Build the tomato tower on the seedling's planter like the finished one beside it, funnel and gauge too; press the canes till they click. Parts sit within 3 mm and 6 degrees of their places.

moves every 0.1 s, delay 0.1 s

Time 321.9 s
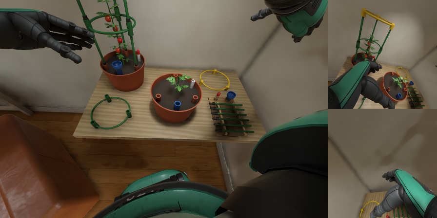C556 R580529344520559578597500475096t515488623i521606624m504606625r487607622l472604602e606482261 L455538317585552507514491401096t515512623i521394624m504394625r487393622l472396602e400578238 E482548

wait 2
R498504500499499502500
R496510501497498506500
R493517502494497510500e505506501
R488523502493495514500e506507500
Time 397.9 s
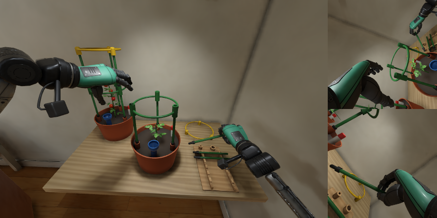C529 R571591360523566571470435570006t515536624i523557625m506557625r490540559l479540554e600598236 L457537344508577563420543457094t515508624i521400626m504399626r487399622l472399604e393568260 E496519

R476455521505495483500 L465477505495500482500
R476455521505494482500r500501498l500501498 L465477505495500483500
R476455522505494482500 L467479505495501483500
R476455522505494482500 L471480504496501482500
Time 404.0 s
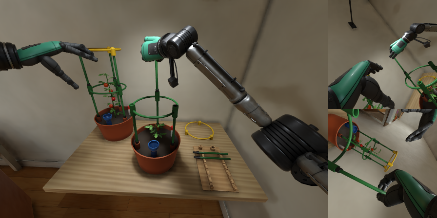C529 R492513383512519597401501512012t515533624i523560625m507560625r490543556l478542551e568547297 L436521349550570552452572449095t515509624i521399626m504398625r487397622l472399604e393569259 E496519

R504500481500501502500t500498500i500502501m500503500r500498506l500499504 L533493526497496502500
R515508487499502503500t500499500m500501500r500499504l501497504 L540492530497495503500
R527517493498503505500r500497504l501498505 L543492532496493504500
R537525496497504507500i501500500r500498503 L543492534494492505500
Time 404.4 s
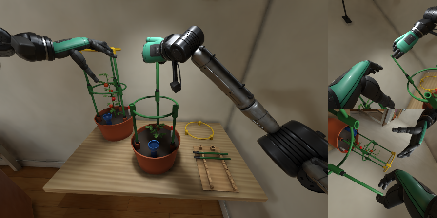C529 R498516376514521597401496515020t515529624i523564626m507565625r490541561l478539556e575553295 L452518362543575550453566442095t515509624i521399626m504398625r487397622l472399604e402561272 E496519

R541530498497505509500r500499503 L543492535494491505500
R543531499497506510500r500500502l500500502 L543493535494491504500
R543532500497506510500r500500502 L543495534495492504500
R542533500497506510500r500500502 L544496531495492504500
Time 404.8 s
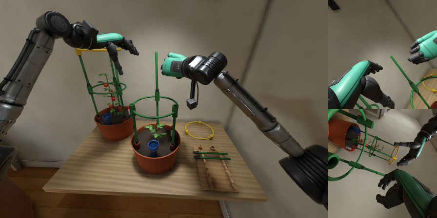C529 R516530376518528594404483523020t515529624i524564626m507565625r490539564l478539559e589565286 L470515377532582547456557430095t515509624i521399626m504398625r487397622l472399604e416548284 E496519

R542533501497506511500r500501501 L547498528496493504500
R542533501496506511500r500501501 L549500523496494504500
R542534501496507511500 L550503519497494503500
R541534500497507512500 L547507514498495502500
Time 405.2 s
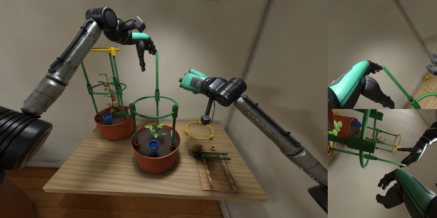C529 R535545376521536591411469533020t515529624i524564626m507565625r490540566l478539560e600573273 L490516387523587544460549423095t515509624i521399626m504398625r487397622l472399604e435536289 E496519

R540535499496507513500 L541511510499497502500
R538536499496508513500 L526517505499498501500
R537537498496508513500 L511522502
R536538497496508514500 L502524502
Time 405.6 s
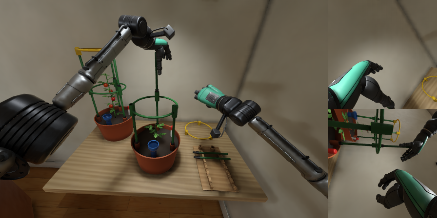C529 R552561375522545586423454544020t515529624i524564626m507565625r490540566l478539560e606581260 L502523390520588543462547420095t515509624i521399626m504398625r487397622l472399604e444536290 E496519

R535538495495509515500 L500522503
R534540493495509515500 L500519502
R532542491495509515500 L500522504
R529544490495510516500 L499522507e495509500
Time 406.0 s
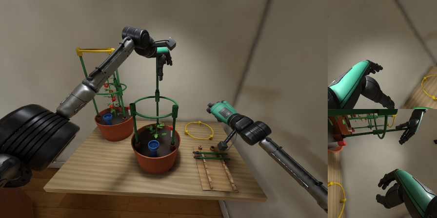C529 R565577373521554581438443554020t515529624i524564626m507565625r490540566l478539560e607587252 L503526391520587544461549422095t515509624i521399626m504398625r487397622l472399604e443539291 E496519

R527545489495510516500 L500521507
R525546487495509515500 L499517506
R523545485495509515500 L500510506
R521546483495509516500 L500500505
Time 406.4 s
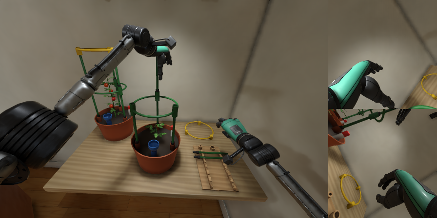C529 R578598365517566573464435567020t515529624i524564626m507565625r490540566l478539560e600598234 L503525390518588543461547421095t515509624i521399626m504398625r487397622l472399604e443537291 E496519

R519546481495509516500 L499489502
R517545479495509515500 L499485500
R515542479495509515500 L499486498
R512538481496508514500 L500493498
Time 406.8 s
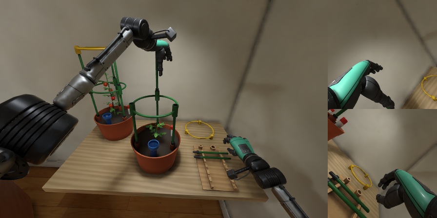C529 R585618355509574566490434575020t515529624i524564626m507565625r490540566l478539560e592604221 L502521390520588543462547421095t515509624i521399626m504398625r487397622l472399604e444534290 E496519

R508532485496507511500
R505522491497505507500
R503513495498503504500
R501505497499501502500
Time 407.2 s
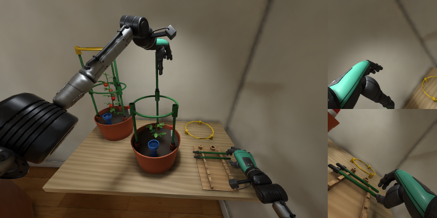C529 R588629350504578563503437578020t515529624i524564626m507565625r490540566l478539560e587607216 L503520390520588543462547421095t515509624i521399626m504398625r487397622l472399604e444534289 E496519

hold
hold
hold
L499500500
hold
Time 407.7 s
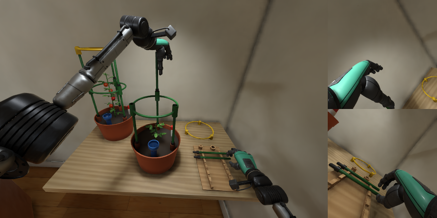C529 R588629350504578562504437578020t515529624i524564626m507565625r490540566l478539560e587607216 L503520390520588543462547421095t515509624i521399626m504398625r487397622l472399604e444534290 E496519

hold
R500500500
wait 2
R500504503
R500508508501500500500
R500513512
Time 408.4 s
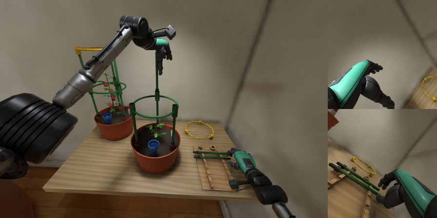C529 R588631351504578563504437578020t515529624i524564626m507565625r490540566l478539560e586607218 L502520390520588543462547421095t515509624i521399626m504398625r487397622l472399604e444534290 E496519

R500516513t500503500i500496500m500497500
R500513511t500505500i500494500m500495500
R500509507t500505500i499494500m500495500
Rt500505500i499493500m500495500
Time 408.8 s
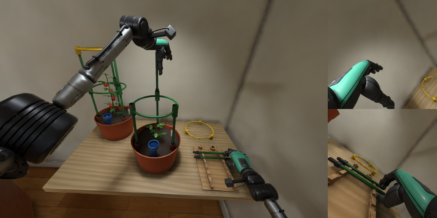C529 R588636356504577563504437577013t515532624i524560626m507561625r490540566l478539560e585608223 L502520390520588543462547421095t515509624i521399626m504398625r487397622l472399604e444534289 E496519

Rt500504500i500493500m500495500
Rt500498500i500498499m500495500
Rt500503499i499496498m500499499
R500500500t501509497i498494497m499497498r500500498l501500498 L499499500
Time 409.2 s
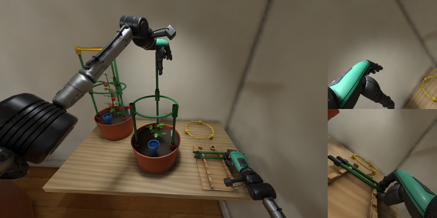C529 R588637356504577563504437577008t515534625i524557626m507557626r490540566l478539560e585608223 L502520390520588543462547421095t515509624i521399626m504398625r487397622l472399604e444534290 E496519

R500493500t501514496i498492497m499496497r500500497 L493497500
R500482500l501501497 L484493499501501500500
R498468500501499499500m500495498r500500497l501500497 L472489496502502499500
R493457500501499498500r500500497 L461488493502502498500
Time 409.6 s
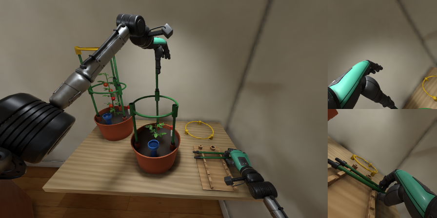C529 R588632356504577563504437577006t515536624i524556626m506558625r491540563l479539557e586607223 L498518390521588543461548421095t515509624i521399626m504398625r487397622l472399604e439535289 E496519

R486451499502498495500l500500498 L454491487503503498500
R481449499503497492500r499500497l500500498 L452494481504505497500
R478449500504495490500 L454499475505507496500e454527487
R475450501504494488500r500501497l500501498 L456503469505508496500
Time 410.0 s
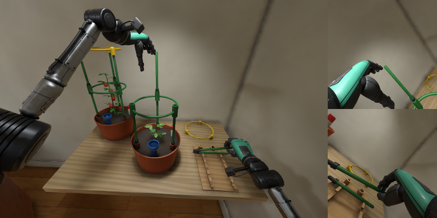C529 R583613356508575565497435576006t515536624i523556626m506558625r491540560l479539555e587607223 L481515385526585546459553425095t515509624i521399626m504398625r487397622l472399604e427541288 E496519

R474451501505494486500 L458505466506509495500
R475451500506494485500 L459505465506509495500
R476450501506493485500t502513496r499501499l500501498 L459505465506509495500
R477449502506493484500 L459506466506508496500
